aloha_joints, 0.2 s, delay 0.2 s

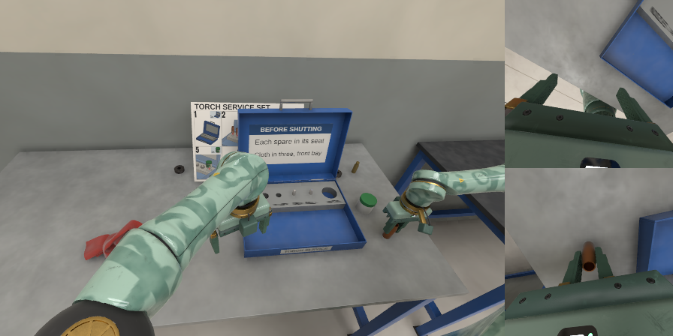R joints 82 63 -93 126 -137 96 -125, 384 -268 45, 0 -1 -100, 34 94 -1, 24. L joints 122 45 -114 105 132 -94 83, 491 226 189, 0 0 -100, 0 -100 0, 110. Torso joints 288. Base. Camera 230 355 688, 63 -36 -69, -45 -89 5
[2.132, 0.781, -1.998, 1.826, 2.301, -1.639, 1.453, 1.00, 1.426, 1.108, -1.623, 2.193, -2.385, 1.669, -2.180, 0.22, 0.288, 0.000, 0.000, 0.000]

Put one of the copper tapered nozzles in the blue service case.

[2.132, 0.781, -1.998, 1.826, 2.301, -1.639, 1.453, 1.00, 1.551, 1.136, -1.572, 2.248, -2.304, 1.803, -2.238, 0.17, 0.288, 0.000, 0.000, 0.000]
